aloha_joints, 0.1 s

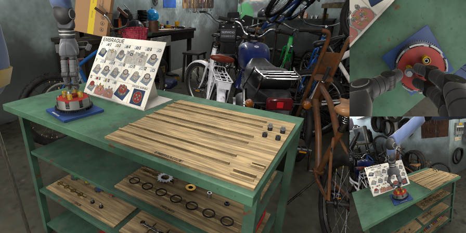R joints 100 -2 -123 82 -58 13 -26, 777 163 116, 0 0 -100, -93 -36 0, 18, tips 0 -21 176, 15 20 178, -15 20 178. Torso joints 785. Base. Camera -171 -511 403, 90 24 -37, 25 -97 0
[1.738, -0.027, -2.144, 1.436, -1.012, 0.231, -0.461, 0.12, 0.000, -0.021, 0.176, 0.015, 0.020, 0.178, -0.015, 0.020, 0.178, 0.785, 0.000, 0.000, 0.000]

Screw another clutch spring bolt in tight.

[1.794, -0.067, -2.238, 1.451, -0.915, 0.286, -0.881, 0.12, 0.000, -0.021, 0.176, 0.015, 0.019, 0.178, -0.015, 0.020, 0.178, 0.786, 0.000, 0.000, 0.000]
